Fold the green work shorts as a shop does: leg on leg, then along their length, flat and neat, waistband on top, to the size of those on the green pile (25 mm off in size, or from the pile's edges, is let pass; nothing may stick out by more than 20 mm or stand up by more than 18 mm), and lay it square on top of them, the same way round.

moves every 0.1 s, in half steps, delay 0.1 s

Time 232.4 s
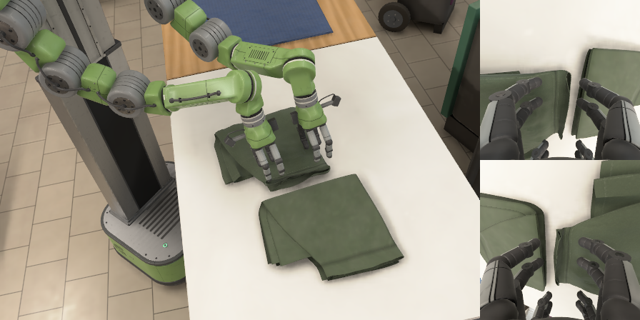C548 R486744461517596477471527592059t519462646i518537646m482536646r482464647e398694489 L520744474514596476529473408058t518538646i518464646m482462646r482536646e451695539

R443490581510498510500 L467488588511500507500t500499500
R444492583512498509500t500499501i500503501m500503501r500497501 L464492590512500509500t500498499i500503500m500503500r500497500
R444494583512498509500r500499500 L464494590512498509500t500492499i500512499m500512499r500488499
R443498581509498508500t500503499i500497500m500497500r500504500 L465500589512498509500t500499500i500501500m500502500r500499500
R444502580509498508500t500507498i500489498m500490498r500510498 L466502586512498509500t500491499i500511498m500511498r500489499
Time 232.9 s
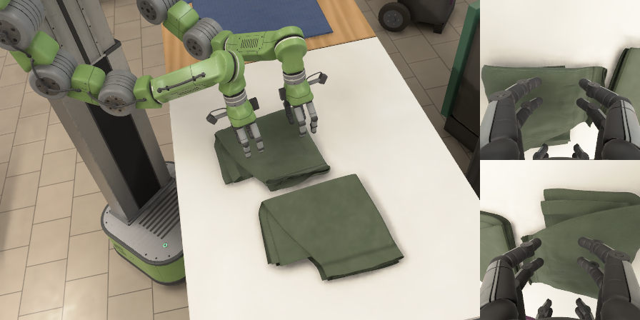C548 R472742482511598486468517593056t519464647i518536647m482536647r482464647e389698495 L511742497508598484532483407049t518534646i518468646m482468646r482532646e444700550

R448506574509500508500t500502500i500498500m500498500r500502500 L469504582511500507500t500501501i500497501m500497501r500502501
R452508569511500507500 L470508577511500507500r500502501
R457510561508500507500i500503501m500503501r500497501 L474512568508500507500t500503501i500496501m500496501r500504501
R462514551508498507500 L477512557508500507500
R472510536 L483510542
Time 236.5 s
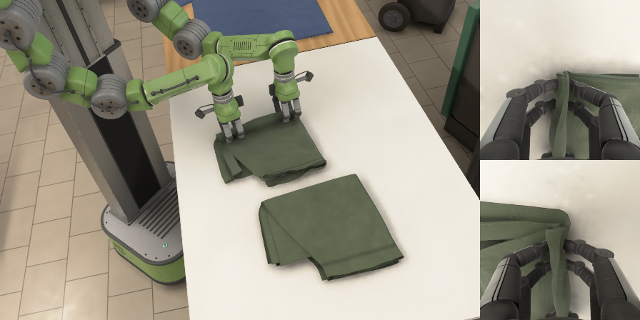C548 R461759503504600496466505594009t519485644i518510642m482513643r482487643e382705499 L504758519500600494534494406009t518515644i518490642m482488643r482512643e436706559

R499502494t500493503i500513504m500510503r500490504 L501502493t500507503i500488504m500490504r500511504
R499502494i500504501m500504501r500492503 L499500494i500496501m500496501r500509503
Rt500496502m500501500r500493502 Li500500499m500499500r500509503
Ri500498500m500498500r500493502 Li500502499m500501499
Li500501500r500507502
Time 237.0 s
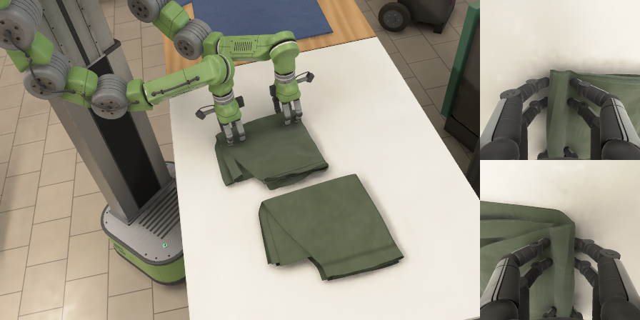C548 R461759503504600496466505594029t519478647i518523647m482523647r482478647e382705499 L504758518500600494534494406028t518523647i518478646m482477647r482521647e437706558

Ri500499500
Lm500501500
Rt500499501
Lt501500500r500505501
R498504497t500504499i500495499m500495499r500504499 L498504497t500496499i500505499m500504499r500496499
R497504495t500510497i500487496m500486496r500513496 L500504496t500489496i500515495m500514495r500485495
R499504494t500518493i500476491m500476490r500524491 L499502494t500480492i500527488m500527488r500473488
R499504494t500523490i500469485m500469484r500531485 L499502494t500473487i500536480m500536480r500463480
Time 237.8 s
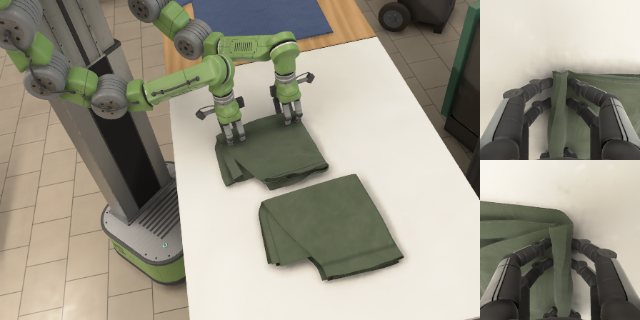C548 R461759502504600495466506594009t519486645i518510643m482511644r482487644e382705499 L504759517500600494534494406007t518513644i518490643m482489643r482512643e437706558

R498502497t500522489i500472484m500471483r500531483 Lt500476488i500530482m500531482r500467481
R498502497t500519491i500477487m500474486r500527486 L498500497t500478489r500469482
R498502497t500521489i500474485m500471484r500529484 Lr500469482
Rt500523487i500470481m500468480r500533480 Lt500478488i500531481m500531482r500468481
Rt500524486m500467479r500534479
Ri500469480m500466479
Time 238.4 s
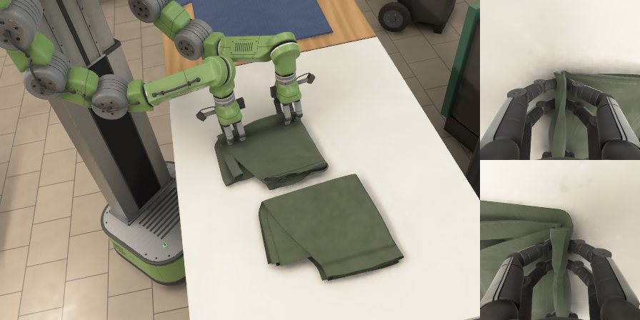C548 R461759501504600496466505594003t519489644i518508643m482510643r482489644e383705499 L504758516500600494534494406003t518511644i518491643m482490643r482510643e437706557

Li500532481r500467480
hold
R496500498 Lt500477488m500532481
Li500532480
Lt500477487
Lr500466479
R497502499
Lt500476487
Lm500533480
hold
Li500533479
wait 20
R499488494497500499500 L500490496499500498500
R500476491495500499500 L501478493495500499500
R501468490494500497500 L501470490493500499500
R500466488493500495500 L502464487493500499500t500476486
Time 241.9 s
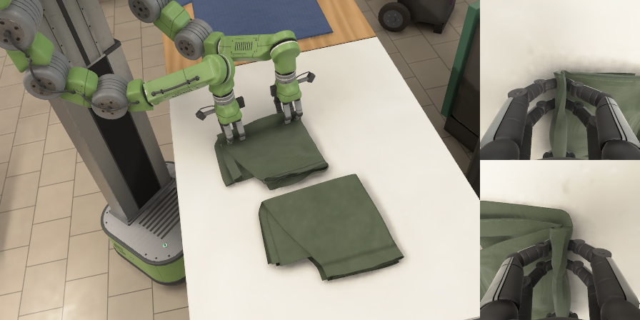C548 R462756500504600493466508594003t519489644i518508643m482509643r482489644e383704499 L505756515501600492534492406003t518510644i518491643m482491643r482510644e438705558

R502456483491500496500 L503454480491500496500m500533479
R505446476488500495500 L506446474488500495500
R507440471488502495500r500535478 L507442471488500495500
R506442469488502495500e506472499 L507440468488502495500r500465478e510492494
R506442469486502496500e503482498 L507442468488502495500e515486489
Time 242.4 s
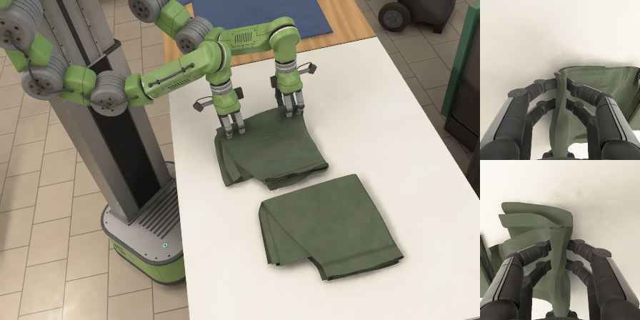C548 R464744494509598485467517593003t519489644i518507642m482509643r482488644e383700499 L507743509504598483533483407003t519510644i518491643m482491643r482510644e440703556

R507442471486502496500e509474500 L507442468486502496500e510492494
R507440471486502496500 L508438466486502496500
R507436468486502496500 L510434465488502495500
R506434467486502496500 L509432463488502495500
R508432466486502496500 L509434463486502496500i500533479
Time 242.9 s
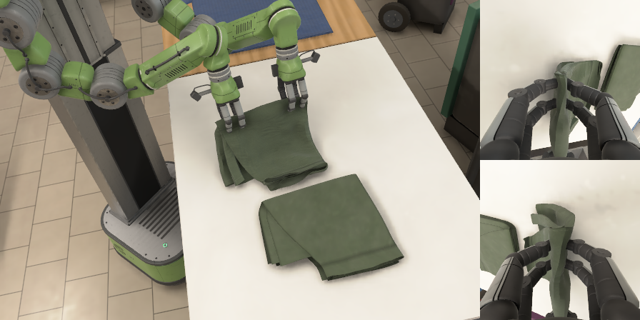C548 R466728486512596473469529591003t519489644i518507642m482509643r482488645e386693498 L509728500507596472531472409003t519510644i518491643m482491643r482510644e444699553

R508434466488502495500 L510432460486502496500
R508434466488502495500 L509434463488502495500
R507436468488502495500 L510436465488504495500
R508438470489504497500r500536477 L509440467489504497500
R508442470489504497500 L509440467489502497500
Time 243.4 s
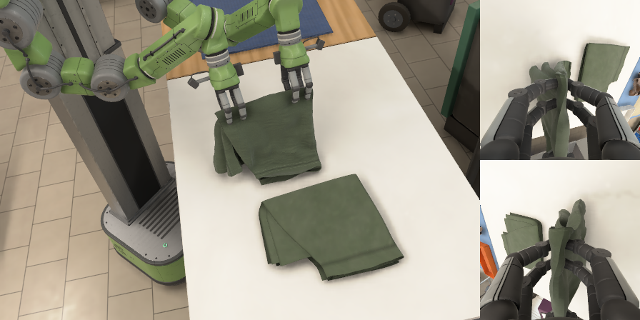C548 R469712477515592464472539588003t519489644i518507642m482508643r482488645e390685498 L513712490509592462527461412003t519510644i518491643m482491643r482510644e450692548

R508442470489502497500 L509440467489502497500
R507442471489502497500 L508442466491502496500
R505442472491502496500t500524486 L507442468491502496500
R503450477494502497500 L506450474492502498500
R503460485495502499500 L504458482495502499500
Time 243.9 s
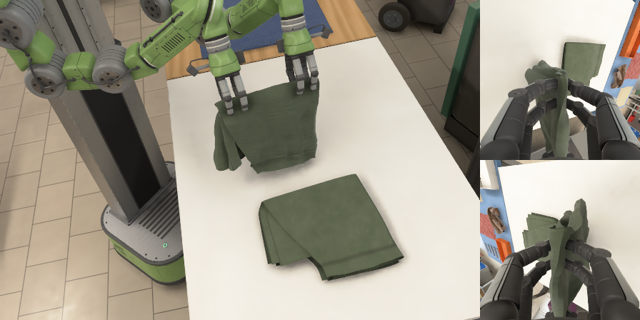C548 R472698469516588456475547585003t519489644i518507642m482508643r482488645e394678497 L516698482511589455525454415003t519511645i518491643m482491643r482511644e456685544

R504464486 L504464486496502498500
R503466489497502499500 L504466486496502498500
R503464489496502498500 L504466486495502499500
R501468490496502498500 L504468486
R501478493 L501476493497502499500
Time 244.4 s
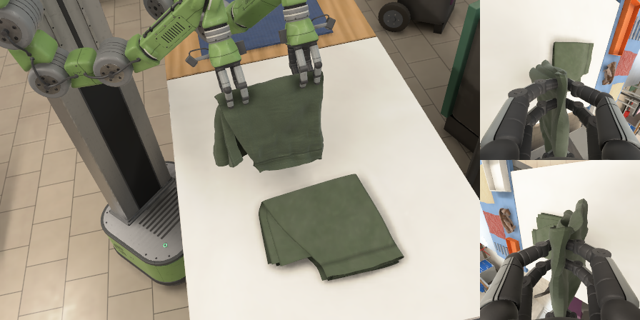C548 R473689466516587453477549584003t519489644i518507642m482508643r482488645e396673496 L517689478511587452523450416003t519511645i518492643m482491643r482511644e459680541

hold
hold
hold
hold
hold
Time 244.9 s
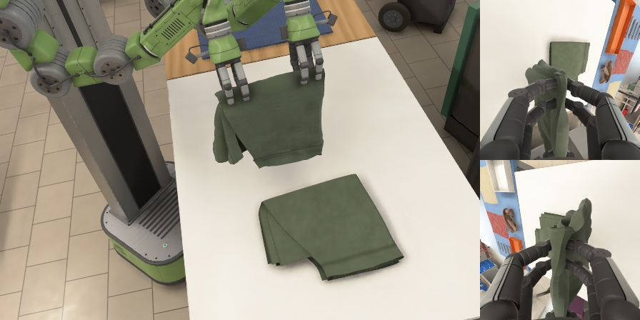C548 R474688465516587453478550584003t519489644i518507642m482508643r482488645e397672496 L518687477510587451522450416003t519511645i518492643m482491643r482511644e459680541

R496496500
hold
hold
hold
hold
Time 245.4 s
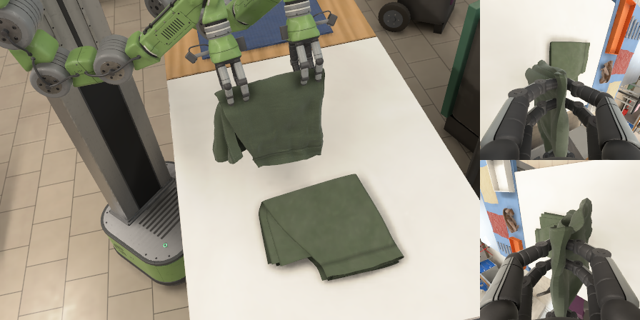C548 R474687465516587452478550584003t519489644i518507642m482508643r482488645e397672496 L518687477510587451522450416003t519511645i518492643m482491643r482511644e459680541

hold
hold
hold
hold
hold
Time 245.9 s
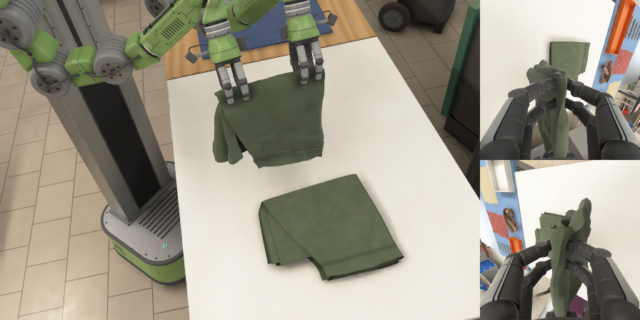C548 R474687465516587452478550584003t519489644i518507642m482508643r482488645e397672496 L518687477510587451522450416003t519511645i518492643m482491643r482511644e459680541

hold
hold
hold
hold
hold
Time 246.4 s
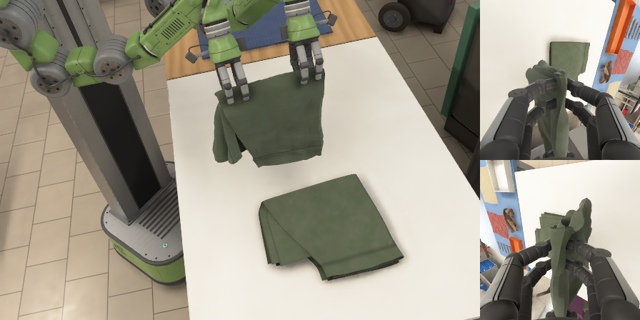C548 R474687465516587452478550584003t519489644i518507642m482508643r482488645e397672496 L518687477510587451522450416003t519511645i518492643m482491643r482511644e459680541

hold
hold
hold
B504497500
B512492501
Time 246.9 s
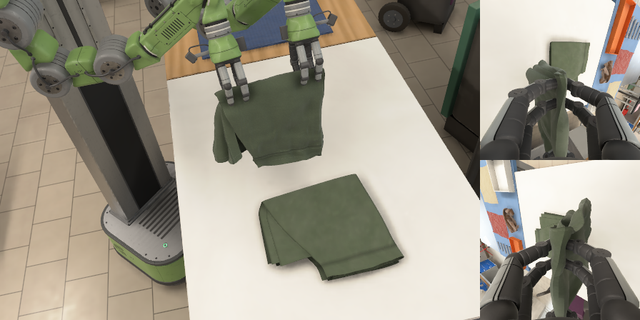C548 R474687465516587452478550584003t519489644i518507642m482508643r482488645e397672496 L518687477510587451522450416003t519511645i518492643m482491643r482511644e459680541

B521485502
R498502492 B529479502
B537474502
R498500492500500500500 B543470503
B548466504
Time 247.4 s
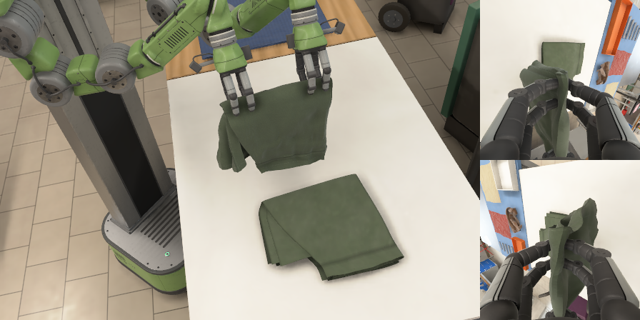C548 R479687451516587452477550583003t519489644i518507642m482508643r482488645e403672477 L523687462511586451523450417003t519511645i518492643m482491643r482511644e465680523

L499498503 B551464504
B554462504
B554462504
B554462504
B551465504
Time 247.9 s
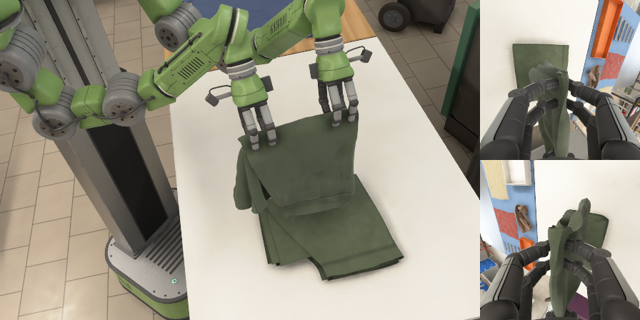C548 R490687421517586453476550583003t519489644i518507642m482508643r482488645e413672447 L534687434511587451524450417003t519511645i518492643m482491643r482511644e475680493

B548467504
B542471503
B535475503
B528480502
B520485502
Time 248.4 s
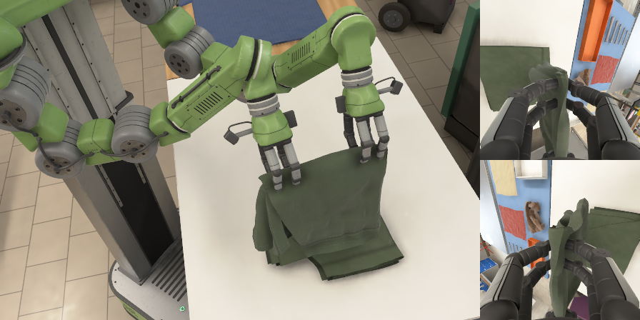C548 R499688396517587453475550583003t519489644i518507642m482508643r482488645e422672424 L543688409512587452525450417003t519511645i518492643m482491643r482511644e483680471

B512491501
hold
hold
hold
hold
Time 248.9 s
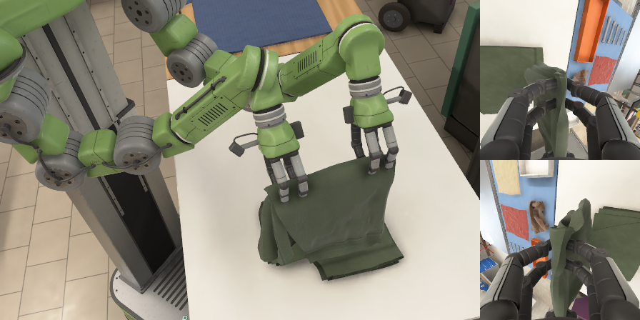C548 R501687392517586453475550583003t519489644i518507642m482508643r482488645e423672420 L544687405512587451525450417003t519511645i518492643m482491643r482511644e484680467

hold
hold
hold
hold
hold
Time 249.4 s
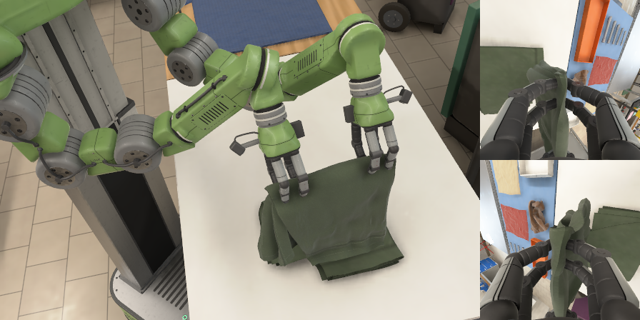C548 R501688392517587453475550583003t519489644i518507642m482508643r482488645e423672420 L545688405512587451525450417003t519511645i518492643m482491643r482511644e484680467

hold
hold
hold
hold
hold
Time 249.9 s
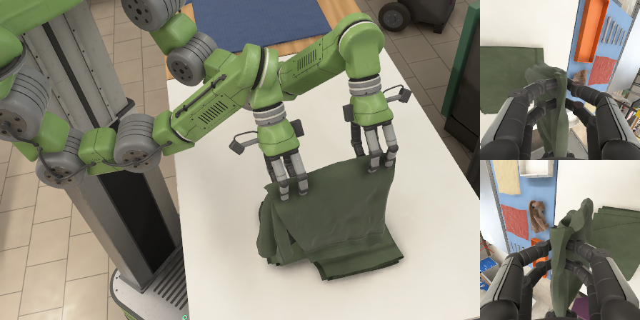C548 R501687393517586453474550583003t519489644i518507642m482508643r482488645e423672420 L545687406512587451525450417003t519511645i518492643m482491643r482511644e484680467

hold
R496498500
hold
hold
hold
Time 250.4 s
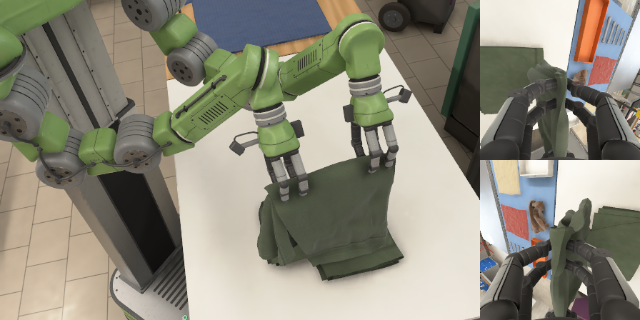C548 R501687392517586453475550583003t519489644i518507642m482508643r482488645e423672420 L545687406512587451525450417003t519511645i518492643m482491643r482511644e484680467

hold
hold
hold
hold
hold
